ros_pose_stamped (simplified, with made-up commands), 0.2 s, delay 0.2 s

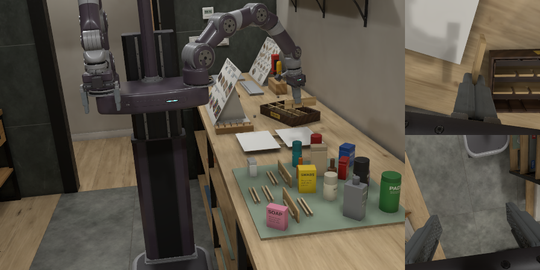R 305 -165 317, 0 0 -100, 0 100 0, 94. L -140 654 144, 0 11 -99, -99 -12 -1, 5. Base. Camera 1732 36 705, -94 8 -34, 11 99 -7
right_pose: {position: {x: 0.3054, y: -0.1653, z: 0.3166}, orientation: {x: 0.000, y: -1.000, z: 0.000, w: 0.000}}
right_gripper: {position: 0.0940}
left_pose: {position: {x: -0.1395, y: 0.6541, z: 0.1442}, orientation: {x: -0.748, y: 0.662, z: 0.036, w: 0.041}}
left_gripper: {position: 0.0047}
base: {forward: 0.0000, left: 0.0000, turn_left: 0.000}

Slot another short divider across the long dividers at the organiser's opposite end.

right_pose: {position: {x: 0.3051, y: -0.1654, z: 0.3166}, orientation: {x: 0.000, y: -1.000, z: 0.001, w: 0.001}}
left_pose: {position: {x: -0.2422, y: 0.6845, z: 0.1136}, orientation: {x: -0.808, y: 0.586, z: 0.045, w: 0.036}}
left_gripper: {position: 0.0000}
base: {forward: -0.0001, left: 0.0000, turn_left: 0.000}
